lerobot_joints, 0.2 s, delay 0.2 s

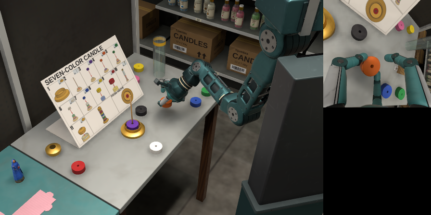R joints -16 10 89 41 -82 49, 519 210 82, 60 26 -76, 61 -76 22, 50, tips 0 -35 152, 25 15 151, -31 18 152. Torso joints 812. Base. Camera -740 526 1114, 74 -18 -64, -22 -98 1
{"j1.pos": -15.6, "j2.pos": 10.0, "j3.pos": 89.1, "j4.pos": 40.5, "j5.pos": -82.5, "j6.pos": 49.5, "grip.pos": 34, "thumb_x.pos": 0.0, "thumb_y.pos": -35.3, "thumb_z.pos": 152.3, "index_x.pos": 25.3, "index_y.pos": 14.6, "index_z.pos": 151.4, "middle_x.pos": -30.6, "middle_y.pos": 17.7, "middle_z.pos": 152.1, "t1.pos": 812.2, "forward.pos": 0.0, "left.pos": 0.0, "turn_left.pos": 0.0}

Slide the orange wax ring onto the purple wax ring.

{"j1.pos": -15.6, "j2.pos": 10.4, "j3.pos": 93.0, "j4.pos": 40.2, "j5.pos": -85.7, "j6.pos": 52.2, "grip.pos": 20, "thumb_x.pos": 0.0, "thumb_y.pos": -28.7, "thumb_z.pos": 151.2, "index_x.pos": 22.5, "index_y.pos": 13.3, "index_z.pos": 150.1, "middle_x.pos": -22.0, "middle_y.pos": 13.3, "middle_z.pos": 150.2, "t1.pos": 812.2, "forward.pos": -0.1, "left.pos": 0.0, "turn_left.pos": 0.0}
